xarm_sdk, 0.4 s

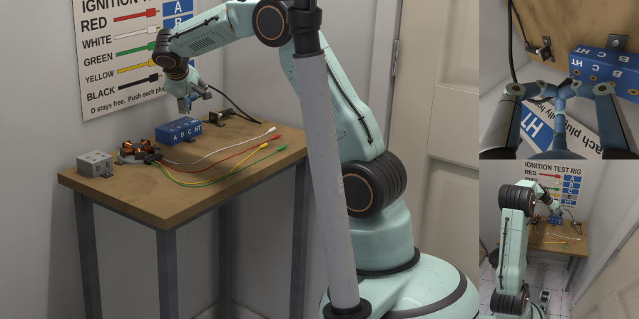R 612 -139 893, 32 -59 -74, 59 74 -33, 3, tips 0 -10 133, 7 4 129, -8 6 133. Base. Camera -608 1129 1480, 58 -71 -40, -77 -64 1
arm.set_servo_cartesian([612.3, -138.7, 892.9, -155.8, 35.6, 156.2])
arm.set_gripper_position(15)
arm.move_thumb(0.0, -9.6, 133.1)
arm.move_index(6.9, 4.0, 128.7)
arm.move_middle(-7.8, 6.5, 133.5)
base.move(0.0, 0.0, 0.0)

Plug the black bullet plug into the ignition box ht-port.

arm.set_servo_cartesian([616.9, -142.1, 876.4, -155.8, 35.4, 156.3])
arm.set_gripper_position(0)
arm.move_thumb(0.0, -4.6, 129.4)
arm.move_index(6.7, 3.9, 128.8)
arm.move_middle(-1.2, 0.3, 127.5)
base.move(-0.1, 0.0, 0.0)
